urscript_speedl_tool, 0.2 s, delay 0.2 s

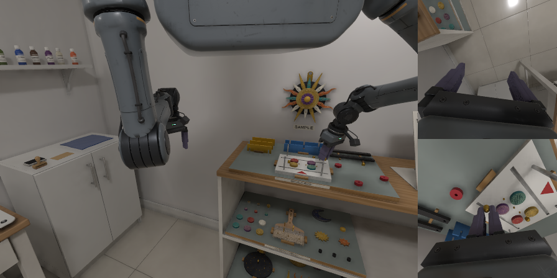R 484 382 807, -12 96 24, -89 0 -46, 12. L -155 307 773, 0 100 0, -82 0 -58, 94. Base. Camera 456, -1 33 94, 100 4 0

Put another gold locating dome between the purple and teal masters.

speedl(in_tool([-0.088, 0.094, 0.037, -0.31, 0.00, -1.10]), a=5) # right
rq_move(255) # right
speedl(in_tool([0.000, 0.000, 0.000, 0.00, 0.00, 0.00]), a=5) # left
rq_move(0) # left
set_base([0.000, 0.000, 0.00])
